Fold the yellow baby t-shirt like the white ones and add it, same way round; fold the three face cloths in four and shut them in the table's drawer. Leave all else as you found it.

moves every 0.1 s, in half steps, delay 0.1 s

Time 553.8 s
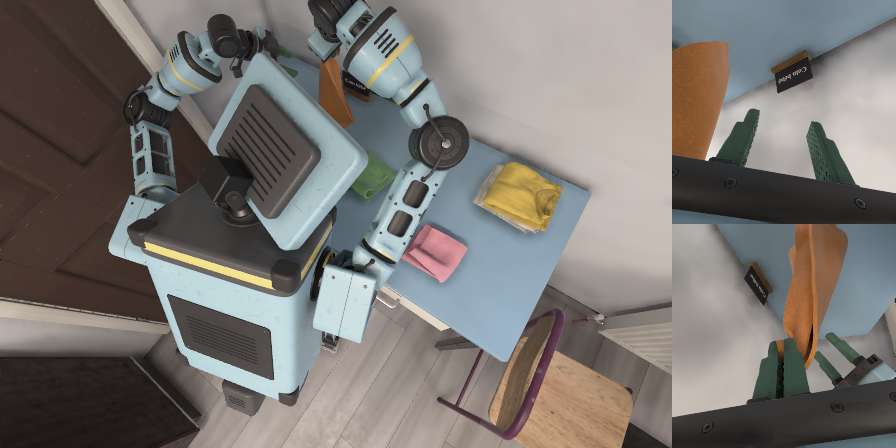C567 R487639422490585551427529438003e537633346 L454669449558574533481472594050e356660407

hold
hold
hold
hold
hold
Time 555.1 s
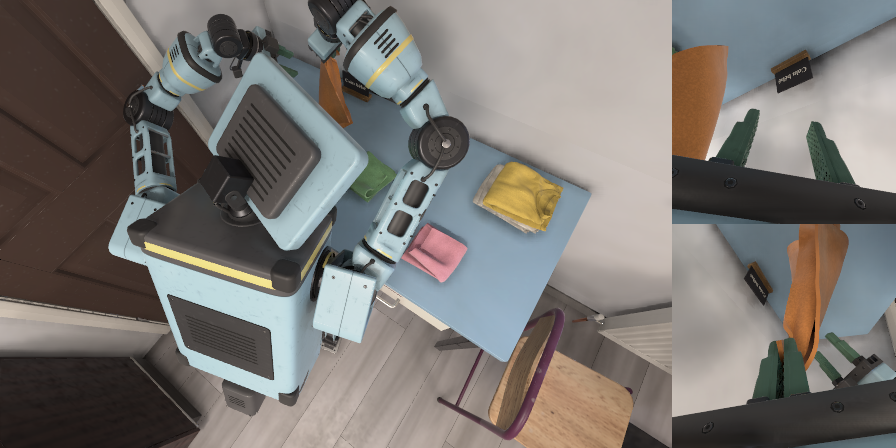C567 R487639422490585551427529438003e537633346 L454669449558574533481472594050e356660407

R528498496503526508500 L534498499502494496497
R536498493503532508500e516492480 L542500498501492494500e526490504
R536498493501534510500 L544500498501492494500
R532498495501534510500 L538498497501492494500
R530498495501534510500 L536498497501494494500
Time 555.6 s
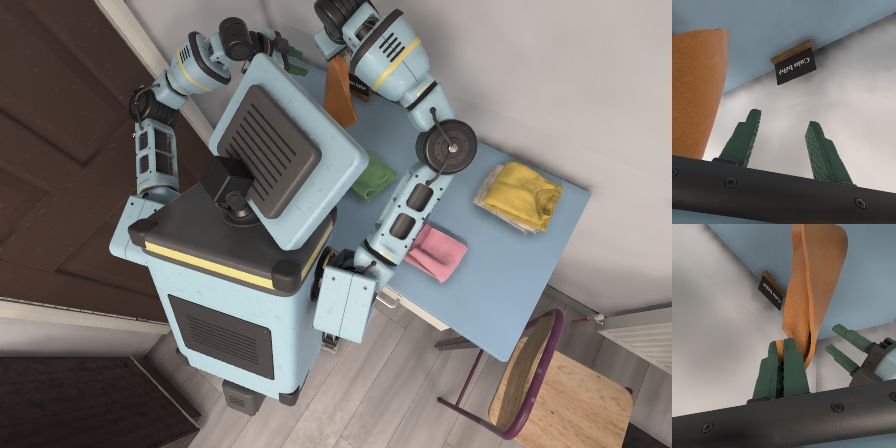C567 R493639420497584554413524457003e540632342 L462669449559572537475472593047e362659408

R528496496501534510500 L534500497502494496500
R528496496501534508500 L532500495500492496497
R526498498501532508500 L530500493499492494500
R524500498501532510500 L526500494501492494500
R522500498503534510500 L523500492501494494500
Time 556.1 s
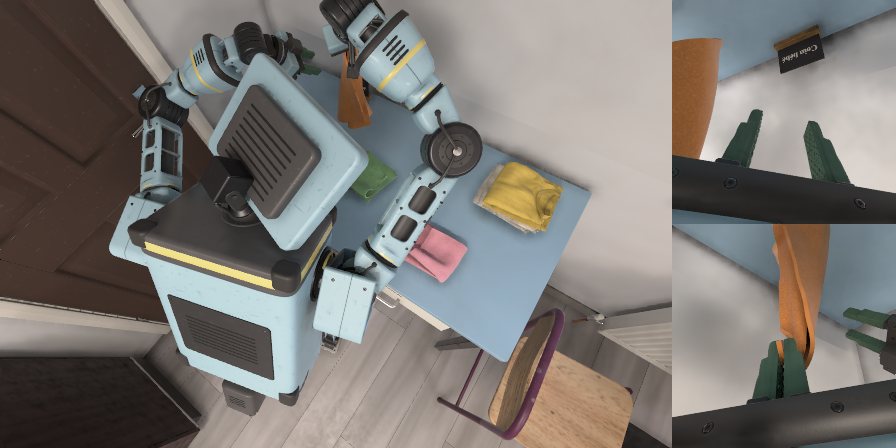C567 R501638419507584554402517486003e542631340 L471669448560568542467473591044e368659409

R522498498503534510500e499488492 L521500492501494494500
R520496500503532510500 L517504490501496490500
R518496500505530510500 L517508488501500484500
R516498503507530509500 L515516491498500482500
R516498503507530509500 L513522491498502482500
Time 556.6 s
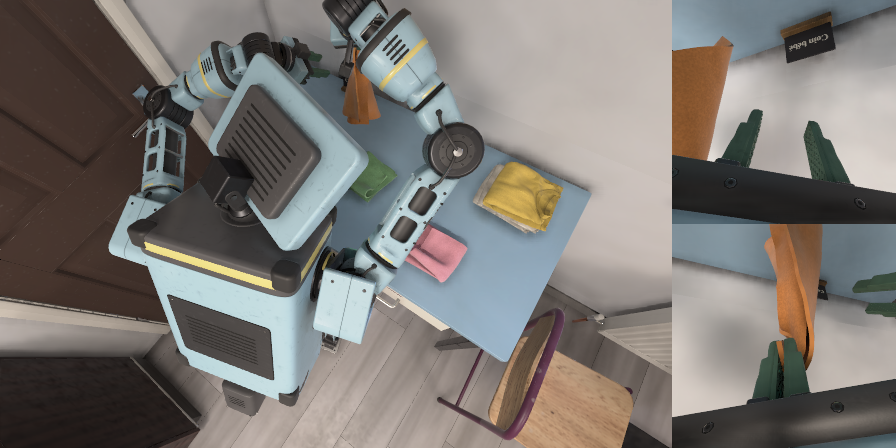C567 R507637419515583553402508516003e542629339 L477670445564563545461475589044e370661409

R516498501507530509500 L511526489500502482500
R516498501507530509500 L509530489500502482500e482530502
R514496503507530509500 L509532489500502482500
R514496503507530509500 L509534489500502482500
R512498503507530509500 L511532487498502482500
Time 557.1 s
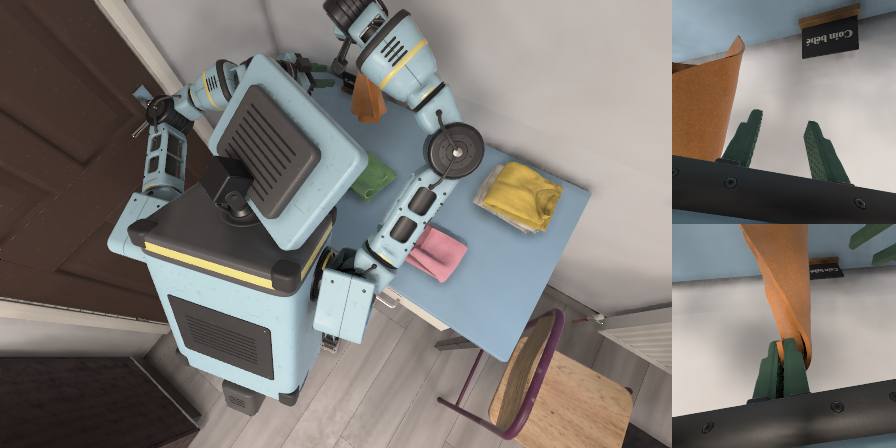C567 R511637420523582553410497543003e542629339 L480677442574551544459482589044e366670410

R510498501507530509500 L511530487498500482500
R508498501509530509500e494492499 L511528485500500482500
R506498501509530511500e494492499 L513524483500502482500
R504500502507530511500 L514518481501500484500
R504500504507530511500 L514516477499498486500
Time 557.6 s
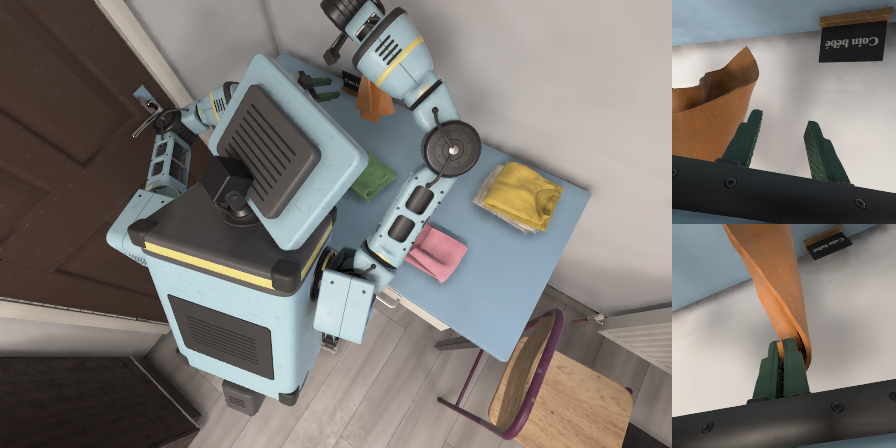C567 R513636420530580551426485566003e540627339 L483685438582538543457490590044e363682410

R504500504509530511500 L514514473499498486500
R502500502509530513500 L513514469501496486500
R502502502509530513500 L515512463501496486500
R502500502509530513500 L517512460499496486500
R500500502507530511500 L516510458499498486500
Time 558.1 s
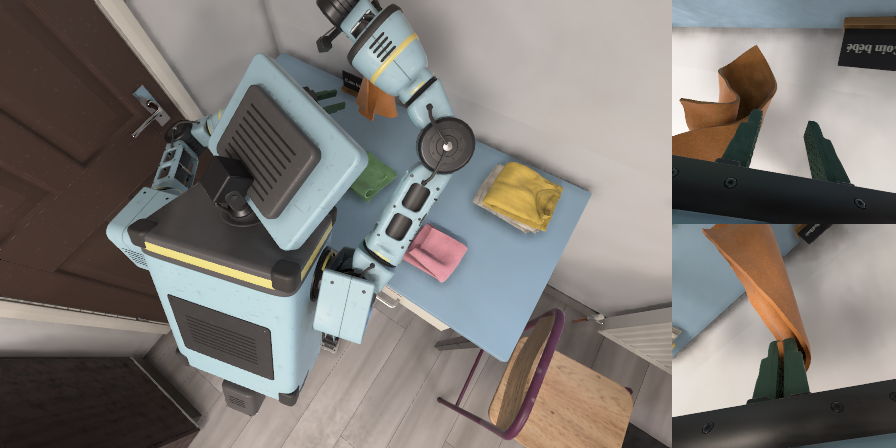C567 R514636421535580548450472582003e538627341 L487689430585528545454496589044e366693408

R498500502507526511500 L514508459501498488500
R498500502505516508500e494494501 L510504473501498492500
hold
hold
hold
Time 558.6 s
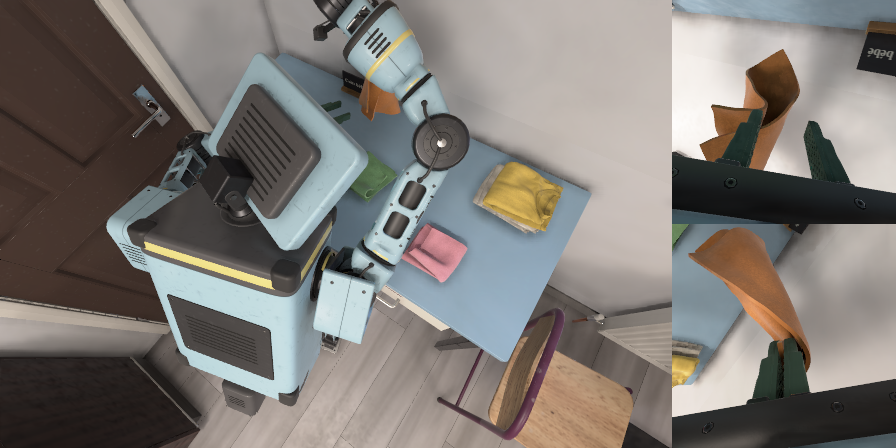C567 R514636421537581546468465588003e536626342 L490690423586520547452500588044e370702406

hold
hold
hold
hold
hold
